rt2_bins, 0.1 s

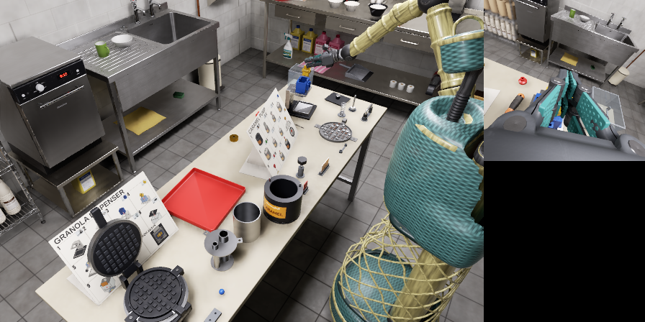R 926 -269 1134, 83 37 -42, 40 -92 -2, 2. Base. Camera -279 1267 2077, 57 -49 -66, -66 -75 -1

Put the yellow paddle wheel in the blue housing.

0 128 128 127 128 128 128 255 128 128 128
